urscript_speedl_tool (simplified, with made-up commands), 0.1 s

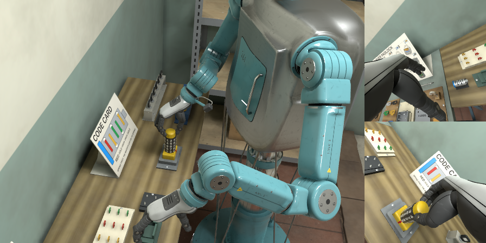R 3 908 1067, 0 100 -1, -99 0 -14, 27, tips 15 25 124, 21 68 125, 4 67 125. L -6 804 584, 0 100 0, 97 0 24, 96, tips 15 12 123, 21 -106 124, 4 -106 125. Base. Camera 1833, 3 63 78, 100 -5 0

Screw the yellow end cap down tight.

right: speedl(in_tool([0.000, 0.000, 0.000, 0.00, 0.00, 0.00]), a=5)
right: rq_move(223)
right: set_thumb([0.000, 0.000, 0.000])
right: set_index([0.000, 0.000, 0.000])
right: set_middle([0.000, 0.000, 0.000])
left: speedl(in_tool([0.000, 0.000, 0.000, 0.00, 0.00, 0.00]), a=5)
left: rq_move(0)
left: set_thumb([0.000, 0.000, 0.000])
left: set_index([0.000, 0.000, 0.000])
left: set_middle([0.000, 0.000, 0.000])
set_base([0.000, 0.000, 0.00])
